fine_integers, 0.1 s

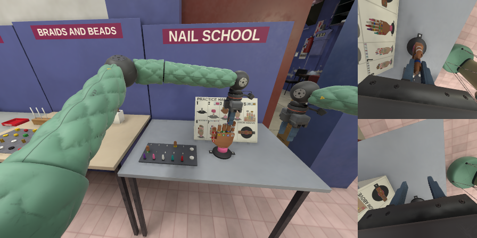R 811 -265 182, 0 0 -100, -97 -25 0, 53. L 803 -9 214, -1 1 -100, -96 -28 0, 17. Camera 144 31 521, 84 32 -44, 35 -94 0
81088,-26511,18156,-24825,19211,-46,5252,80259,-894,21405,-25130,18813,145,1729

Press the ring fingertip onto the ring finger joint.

81075,-26515,18130,-24838,19218,-55,5252,80270,-810,20447,-25129,18813,158,8
